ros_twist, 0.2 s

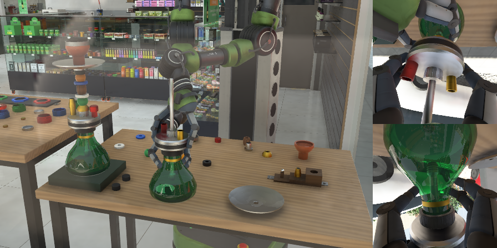R 587 84 801, 60 65 -47, -74 68 0, 62, tips 0 -39 145, 12 45 146, -12 34 146. L 589 88 882, 44 -2 -90, -11 99 -8, 96, tips 0 58 145, 12 -55 147, -12 -56 146. Base. Camera 1451 727 1277, -79 -54 -31, -56 83 0

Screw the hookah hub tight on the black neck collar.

right_twist: {linear: {x: 0.000, y: 0.000, z: 0.000}, angular: {x: 0.00, y: 0.00, z: 0.00}}
right_gripper: {position: 0.047}
right_thumb: {thumb_x: 0.000, thumb_y: 0.000, thumb_z: 0.000}
right_index: {index_x: 0.000, index_y: 0.000, index_z: 0.000}
right_middle: {middle_x: 0.000, middle_y: 0.000, middle_z: 0.000}
left_twist: {linear: {x: 0.000, y: 0.006, z: -0.001}, angular: {x: -0.01, y: -0.01, z: -1.77}}
left_gripper: {position: 0.080}
left_thumb: {thumb_x: 0.000, thumb_y: -0.032, thumb_z: 0.001}
left_index: {index_x: 0.000, index_y: 0.034, index_z: 0.000}
left_middle: {middle_x: 0.000, middle_y: 0.026, middle_z: 0.001}
cmd_vel: {linear: {x: 0.000, y: 0.000}, angular: {z: 0.00}}
